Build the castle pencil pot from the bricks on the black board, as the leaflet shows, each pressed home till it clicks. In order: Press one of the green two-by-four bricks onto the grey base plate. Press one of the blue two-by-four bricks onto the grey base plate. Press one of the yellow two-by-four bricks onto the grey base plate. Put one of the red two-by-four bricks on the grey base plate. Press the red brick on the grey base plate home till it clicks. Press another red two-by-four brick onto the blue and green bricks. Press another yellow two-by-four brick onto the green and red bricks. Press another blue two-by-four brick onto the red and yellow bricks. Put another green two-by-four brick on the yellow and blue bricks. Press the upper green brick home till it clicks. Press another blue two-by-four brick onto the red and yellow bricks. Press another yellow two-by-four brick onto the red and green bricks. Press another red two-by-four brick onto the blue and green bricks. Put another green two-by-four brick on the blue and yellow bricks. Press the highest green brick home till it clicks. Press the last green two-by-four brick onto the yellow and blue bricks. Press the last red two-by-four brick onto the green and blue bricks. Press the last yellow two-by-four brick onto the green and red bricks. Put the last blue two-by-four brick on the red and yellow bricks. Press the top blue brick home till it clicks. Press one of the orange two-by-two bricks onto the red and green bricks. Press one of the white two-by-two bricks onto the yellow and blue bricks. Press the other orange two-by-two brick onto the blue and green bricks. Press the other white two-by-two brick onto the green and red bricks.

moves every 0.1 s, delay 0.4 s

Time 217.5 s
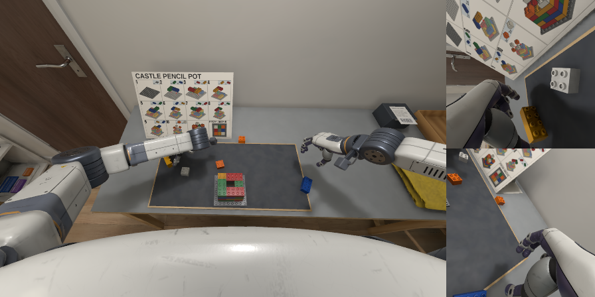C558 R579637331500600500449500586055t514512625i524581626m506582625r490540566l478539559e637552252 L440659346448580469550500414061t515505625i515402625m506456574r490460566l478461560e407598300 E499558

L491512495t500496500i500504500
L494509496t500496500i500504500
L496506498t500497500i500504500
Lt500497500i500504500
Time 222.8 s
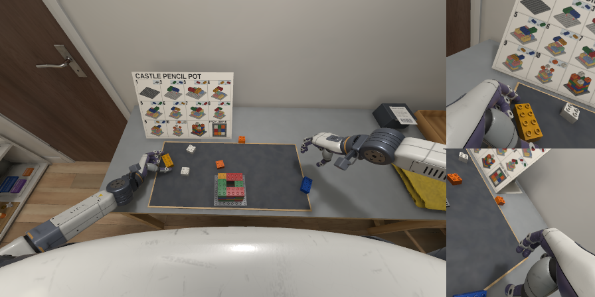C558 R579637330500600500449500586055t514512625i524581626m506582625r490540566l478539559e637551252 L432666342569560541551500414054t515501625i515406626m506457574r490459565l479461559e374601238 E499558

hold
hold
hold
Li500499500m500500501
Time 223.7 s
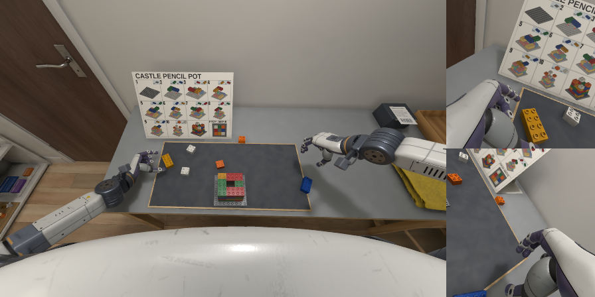C558 R579637331500600500449500586055t514512625i524581626m506582625r490540566l478539559e637552252 L427661339569560541551500414055t515501625i515405626m506457575r490460566l479461559e370596235 E499558

Lm502473502
hold
hold
L501497500502503504500t500486502i500506500m500508500
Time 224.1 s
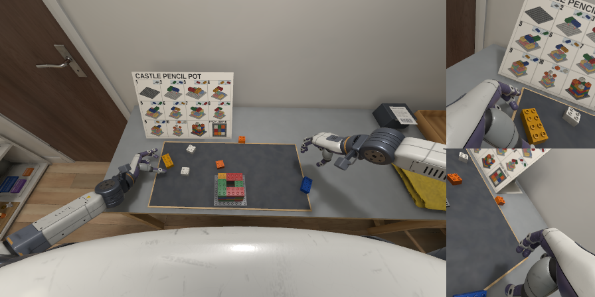C558 R579637331500600500449500586055t514512625i524581626m506582625r490540566l478539559e637552252 L427661339569560541551500414093t515511623i523396625m505411626r490460566l479461559e370596235 E499558

L501494501504507509500t500482502i500510500m500511500
L503491502506512516500t500485501i500510500m500511500
L504491503507515520500t500489500i500510500m500511500
L505492503508518523500t500495500i500511500m500512500
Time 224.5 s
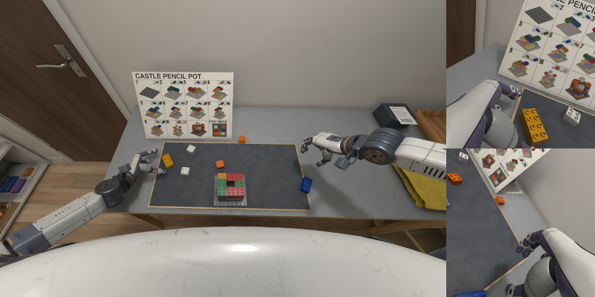C558 R579637331500600500449500586055t514512625i524581626m506582625r490540566l478539559e637552252 L428661339569560541551500414096t515512623i524398625m507395626r490460566l479461559e370596235 E499558

L505494503508520522500t500494500m500511500
L506494503507522522500t500494500i500499500m500500499
L506494504506523522500t500497500i500502500m500502500
L507495504504524522500t500497500i500504500m500504500
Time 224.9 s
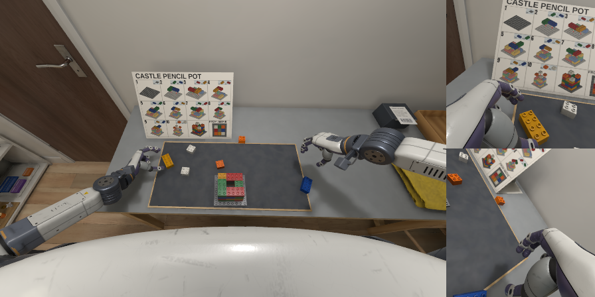C558 R579637331500600500449500586055t514512625i524581626m506582625r490540566l478539559e637552252 L428658340560571536534517408066t515492625i524412626m507410626r490460566l479461559e367592238 E499558

L506496504503523520500t500501500i500503500m500503500
L505496504502522518500t500495499i500501499m500502499
L505497503502522517500t500501500i500499500m500499500
L505498503501521515500e500473533
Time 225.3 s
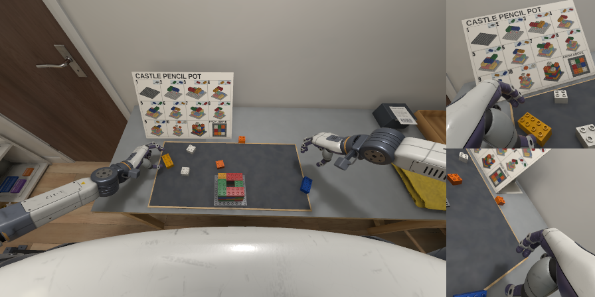C558 R579637331500600500449500586055t514512625i524581626m506582625r490540566l478539559e637552252 L430656341546584527499531405055t515487625i524417626m507416625r490460566l479461559e364585247 E499558

L504499502499519513500e502472533
L504499502499517512500
L504499503499518512500
L505500502498519512500
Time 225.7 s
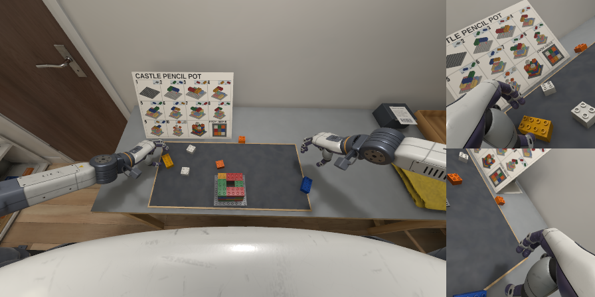C558 R579637331500600500449500586055t514512625i524581626m506582625r490540566l478539559e637552252 L432656342531593519464530411051t515485624i524419625m507419625r490460566l479461559e362574259 E499558

L504500503497520513500
L503501503496521513500
L503501503495521512500
Re500500500 L502502503495518510500e527472537
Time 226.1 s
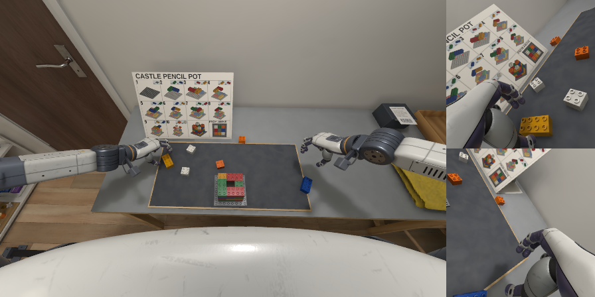C558 R579637331500600500449500586055t514512625i524581626m506582625r490540566l478539559e637552252 L433656342520597512440521423054t515487625i524419626m507418625r490460566l479461559e363564272 E499558

L502502501496514508500e519486524
L500503500497508505500
hold
hold
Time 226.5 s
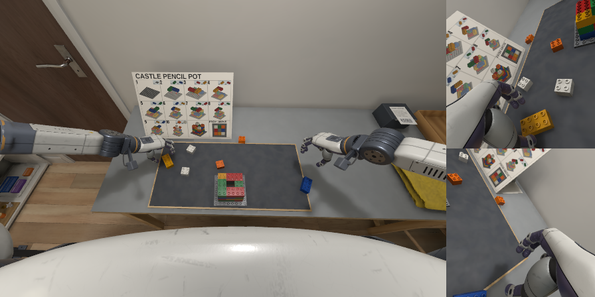C558 R579637330500600500449500586055t514512625i524581626m506582625r490540566l478539559e637552252 L434656343506600503420507441054t515487625i524419626m507418625r490460566l479461559e371549290 E499558

hold
hold
hold
L502508499t500498500i500502500m500502500
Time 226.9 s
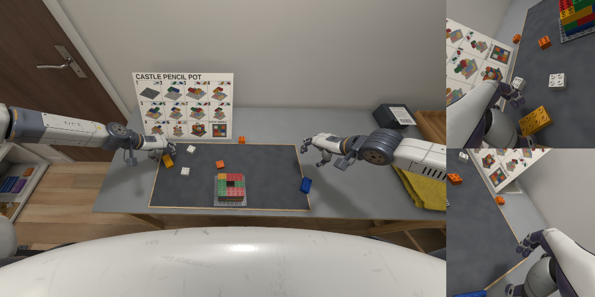C558 R579638331500600500449500586055t514512625i524581626m506582625r490540566l478539559e637552253 L434657343500600500414500449054t515487625i524419626m507418625r490460566l479461559e377546296 E499558

L504516499500501500500t500495500i500505500m500505500
L503520498m500505500
L502516500t500495500i500505500m500505500
L500511500t500496500i500506500m500505500
L500507500t500496500i500506500m500505500
Lt500496500i500506500m500505500
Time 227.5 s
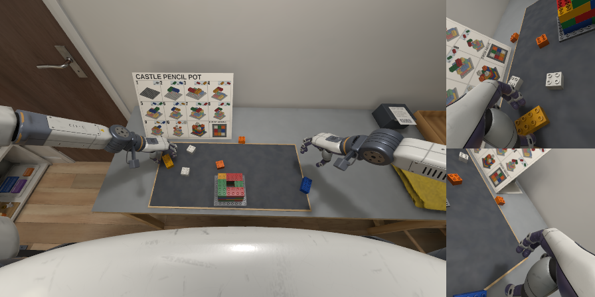C558 R579638331500600500449500586055t514512625i524581626m506582625r490540566l478539559e637552253 L435661343500600500414500450047t515484625i524422626m507422625r490460566l479461559e377548297 E499558

L500502500t500495500i500506500m500505500
Lt500495500i500507500m500505500
L500500500t500495500i500507500m500505500
Lt499500499i500501499m500505500
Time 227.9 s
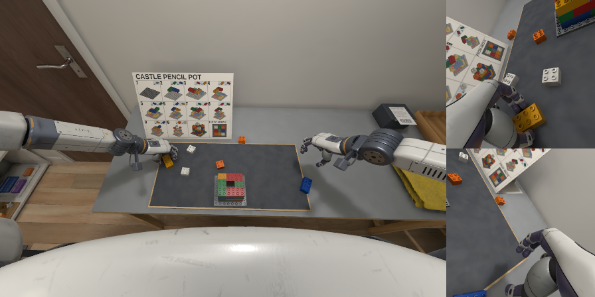C558 R579638331500600500449500586055t514512625i524581626m506582625r490540566l478539559e637552253 L435665343500600500413500450036t515479625i524429626m507428625r490460566l479461559e378553297 E499558

L500499500t500493498i499505498m500502499
L500493500t501483495i499508497m499505497r500500498l500499498
L502484500t502474493i499512497m499508496r500500497l501500497
L509474497500502500500t503475493i498513497m499510496r500500497l501499497
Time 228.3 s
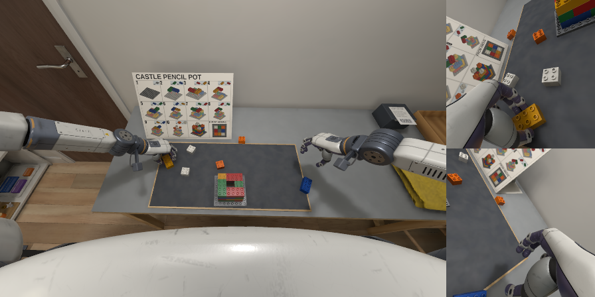C558 R579638331500600500449500586055t514512625i524581626m506582625r490540566l478539559e637552253 L435665343500600500413500450028t515477625i524434627m507433626r490460566l479461559e377553297 E499558

L517469494500504501500i498513496r500500497l501499498e503474503
L529470489500507501500r500500497l501500498e507477506
L539475486500509500500l500500498e510481509
L544479484500509499500r500500497l500500498e517484515
